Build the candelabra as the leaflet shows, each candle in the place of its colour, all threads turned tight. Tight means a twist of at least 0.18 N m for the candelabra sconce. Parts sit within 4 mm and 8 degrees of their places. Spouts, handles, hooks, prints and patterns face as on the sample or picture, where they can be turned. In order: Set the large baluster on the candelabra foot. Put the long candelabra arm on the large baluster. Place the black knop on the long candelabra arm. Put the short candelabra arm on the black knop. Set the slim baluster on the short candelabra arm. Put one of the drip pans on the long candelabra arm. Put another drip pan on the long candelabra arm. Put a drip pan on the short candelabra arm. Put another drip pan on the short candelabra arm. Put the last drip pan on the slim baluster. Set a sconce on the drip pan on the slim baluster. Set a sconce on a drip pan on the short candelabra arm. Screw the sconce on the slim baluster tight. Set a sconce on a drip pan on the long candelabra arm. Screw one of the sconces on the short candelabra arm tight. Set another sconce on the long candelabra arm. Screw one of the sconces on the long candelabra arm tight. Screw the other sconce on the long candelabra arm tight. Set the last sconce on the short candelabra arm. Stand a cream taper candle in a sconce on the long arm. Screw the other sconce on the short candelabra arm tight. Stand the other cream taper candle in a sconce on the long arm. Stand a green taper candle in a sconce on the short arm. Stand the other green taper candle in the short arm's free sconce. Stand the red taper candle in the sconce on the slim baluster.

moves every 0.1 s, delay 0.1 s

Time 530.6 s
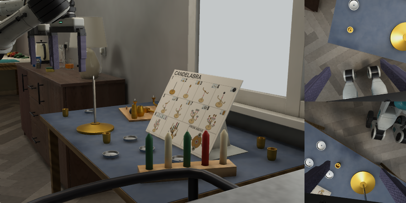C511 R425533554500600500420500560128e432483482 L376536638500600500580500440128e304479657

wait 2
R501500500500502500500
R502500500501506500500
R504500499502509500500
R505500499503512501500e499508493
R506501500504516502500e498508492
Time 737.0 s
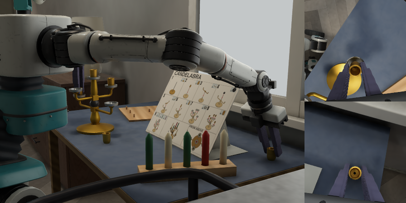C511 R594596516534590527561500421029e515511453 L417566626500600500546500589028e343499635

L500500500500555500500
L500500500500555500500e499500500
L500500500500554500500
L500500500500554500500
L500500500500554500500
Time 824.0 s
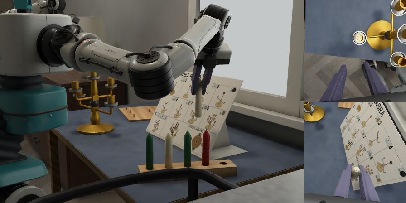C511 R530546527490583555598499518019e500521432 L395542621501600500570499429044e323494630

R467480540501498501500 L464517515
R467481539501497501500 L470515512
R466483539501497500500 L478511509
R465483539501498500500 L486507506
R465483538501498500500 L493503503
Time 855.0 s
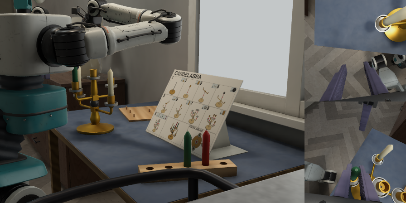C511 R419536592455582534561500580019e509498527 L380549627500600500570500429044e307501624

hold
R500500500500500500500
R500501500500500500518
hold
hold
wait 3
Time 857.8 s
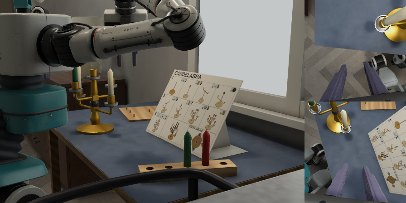C511 R482529531501596529600500495037e514502453 L380549627500600500570500429044e307501624

R540520452490528501500
R539522452490527502500
R538523453491527503500e472517463
R537524453492526504500e469515468
R536526455493524504500e467506467
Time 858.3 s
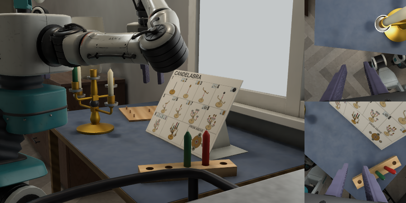C511 R503541505506599510584501446037e499512431 L380549627500600500570500429044e307502624

R535529457494521504500e463491469 Le500499500
R532531460495518503500e465481475
R526531468496513502500e474483483
R519529478498508501500
R512524488499504499500
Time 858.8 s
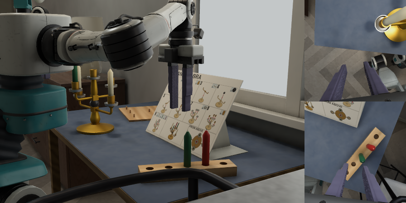C511 R519557484499600500562501422037e484506419 L380549627500600500570500429044e307501624

R505517495
R501508499
hold
hold
R502507501
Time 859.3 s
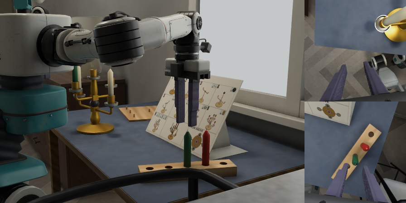C511 R521563482501600500561499420037e482505418 L380549627500600500570500429044e307501624

R504514503
R503521503500500501500
R501525501
R501526500
R500525500e501502501
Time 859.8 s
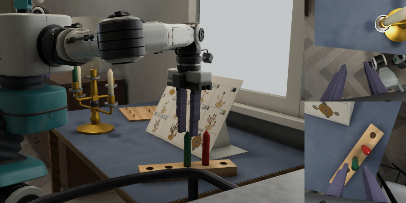C511 R522573483500600500561500420037e484504419 L380549627500600500570500429044e307501624

R500521500
R500516500500500499463
R500510500
R500505501
R500503500
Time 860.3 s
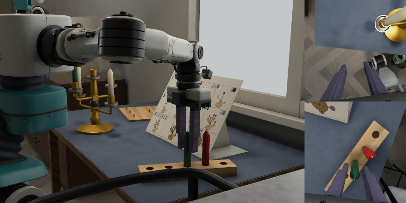C511 R522582483500600499561499420035e484504419 L380549627500600500570500429044e307502624

hold
hold
hold
hold
R500493500
R500484500
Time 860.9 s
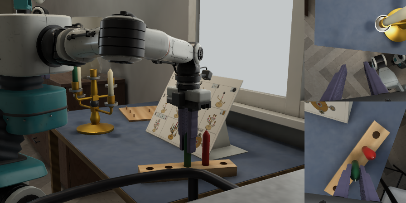C511 R522581483500600500561499420019e484504419 L380549627500600500570500429044e307502624

R499477500
R499473501
R497470507
R492469515500499501500e511506505
R486469526500497501500
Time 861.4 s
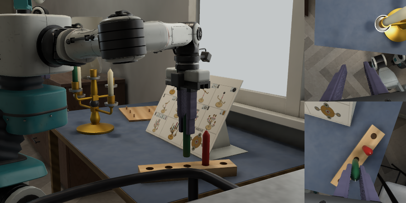C511 R520566486500600500561500421019e486505420 L380549627500600500570500429044e307501624

R482469536500495500500
R480471541500493500500
R479474543500493501500
R478476543500493501500
R477477544500492501500
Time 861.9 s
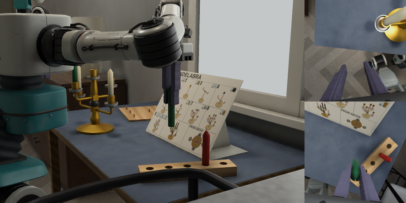C511 R509550508501600499570499429019e506507438 L380549627500600500570500429044e307501624

R477479545500491501500
R477480545501491500500e529497560
R477481545501491500500e523493560
R477481546501491500500e517489560
R477482546500491501500e510481557
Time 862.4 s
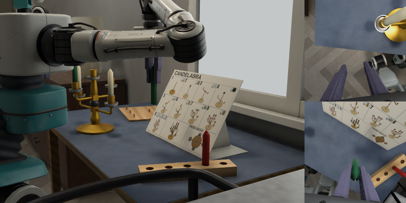C511 R496539533501600500581499442019e521505471 L380549627500600500570500429044e307501624

R476483547500490501500e503472551
R476484547501490500500e497467546
R476484547501490500500e492465542
R476485546501490500500e487464540
R477486547501491500500e482463537
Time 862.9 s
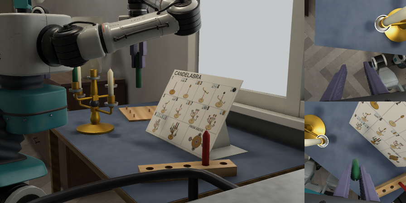C511 R483530559500600499591499458019e518487498 L380549627500600500570500429044e307501624

R477486548501491500500e479468538
R476487548502491501500e478480542
R476489548502491501500e476488544
R476490548501491500500e473490543
R476491548501491500500e467485540
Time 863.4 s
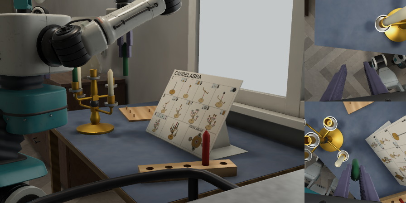C511 R470523585500600499596499474019e504475522 L380549627500600500570500429044e307501624

R476492549501492500500e464488538
R476495549501493500500e462496539
R477499548501494500500
R480505542502495501500
R485510533
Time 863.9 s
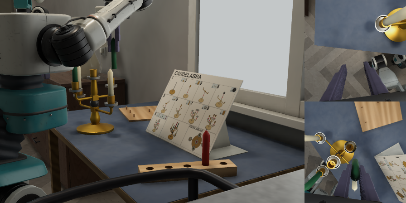C511 R456521611500600499599499486019e482473543 L380549627500600500570500429044e307501624

R492514520501499500500
R496515510
R499510503
R500503500
hold
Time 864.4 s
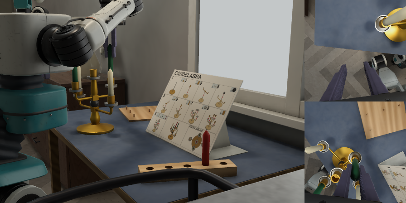C511 R454527616501600500599499487019e478476548 L380549627500600500570500429044e307501624

hold
hold
R500502500
R500504501500500501500
R500505501
R500505500
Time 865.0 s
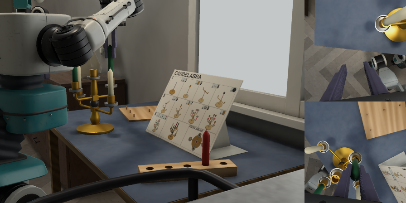C511 R454528617500600500599500487019e479477548 L380549627500600500570500429044e307501624

R500505500
R500505500
R500505500
R500505500
R500505500
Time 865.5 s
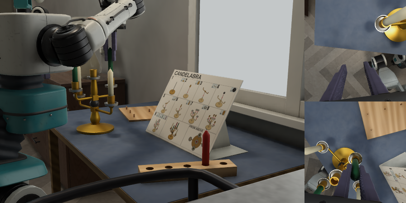C511 R454531617500600500599500487019e480478548 L380549627500600500570500429044e307501624

R500505500
R500505500
R500505500
R500507500
R500508500
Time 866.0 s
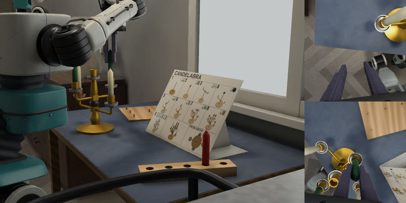C511 R454533617500600500599500486019e481479548 L380549627500600500570500429044e307501624

R500508500
R500509501
R500510501
R500510500
R500510500
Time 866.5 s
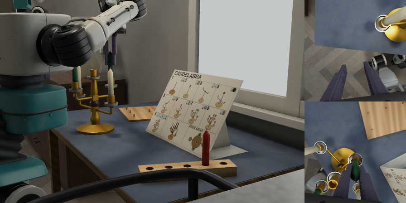C511 R454535617500600500599500486019e482480548 L380549627500600500570500429044e307501624

R500510500
R500510501
R500509501
hold
R500508500
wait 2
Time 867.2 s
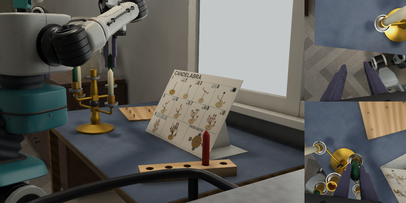C511 R454537617500600500599500487019e482481548 L380549627500600500570500429044e307501624

R500501501
hold
hold
hold
R500500500
hold
